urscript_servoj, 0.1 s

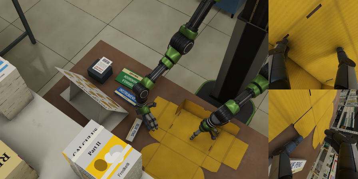R joints 11 33 35 20 -58 -91, 682 -187 44, 36 77 -52, 7 53 84, 58, tips 0 -37 145, 12 38 147, -12 38 147. L joints -15 5 80 19 -49 150, 525 73 16, 0 0 -100, 79 -61 -1, 126, tips 0 75 145, 12 -75 147, -12 -75 147. Torso joints 734. Base. Camera 1323 249 1730, -40 -34 -85, -61 79 -3
servoj([0.1877, 0.5683, 0.6189, 0.3445, -1.0208, -1.5873]) # right
rq_move(137) # right
set_thumb([0.000, -0.037, 0.145]) # right
set_index([0.012, 0.038, 0.147]) # right
set_middle([-0.012, 0.038, 0.147]) # right
servoj([-0.2621, 0.0802, 1.4033, 0.3296, -0.8588, 2.6124]) # left
rq_move(0) # left
set_thumb([0.000, 0.075, 0.145]) # left
set_index([0.012, -0.075, 0.147]) # left
set_middle([-0.012, -0.075, 0.147]) # left
set_torso([0.734])
set_base([0.000, 0.000, 0.0000])

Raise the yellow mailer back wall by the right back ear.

servoj([0.1808, 0.5889, 0.6019, 0.3548, -1.0590, -1.5945]) # right
rq_move(132) # right
set_thumb([0.000, -0.040, 0.145]) # right
set_index([0.012, 0.039, 0.147]) # right
set_middle([-0.012, 0.039, 0.147]) # right
servoj([-0.2586, 0.0808, 1.3543, 0.3554, -0.8116, 2.5863]) # left
rq_move(16) # left
set_thumb([0.000, 0.071, 0.147]) # left
set_index([0.012, -0.058, 0.152]) # left
set_middle([-0.012, -0.057, 0.152]) # left
set_torso([0.733])
set_base([0.000, 0.000, 0.0004])
